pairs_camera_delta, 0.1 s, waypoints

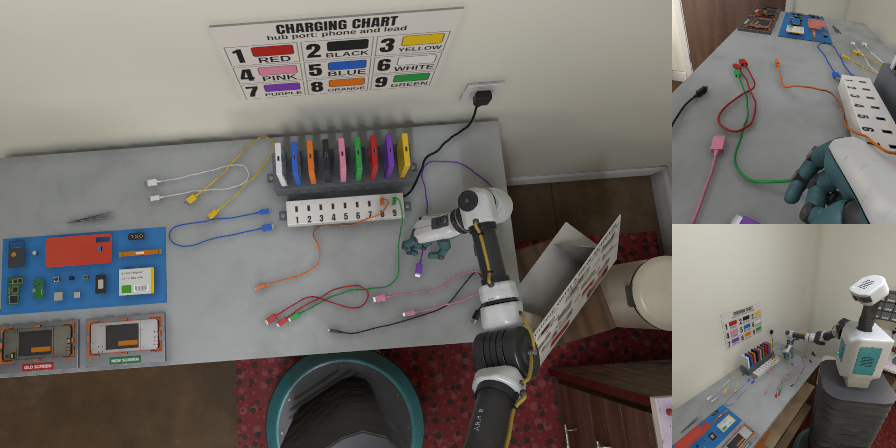R 208 78 1233, -9 62 78, -99 -15 0, 11, tips 17 28 106, 17 66 108, 6 43 74, -10 40 66, -21 39 60. Base. Camera 2091, -1 -17 -99

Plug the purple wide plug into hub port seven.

position x=-1 y=+16 z=+22 rotation rx=+0.0 ry=+0.1 rz=+0.0 grip=+1 index index_x=+0 index_y=+0 index_z=+1 middle middle_x=+0 middle_y=+0 middle_z=+0 ring ring_x=+0 ring_y=+0 ring_z=+0 little little_x=+1 little_y=+0 little_z=+0 | base forward=+0 left=+0 turn_left=+0.0
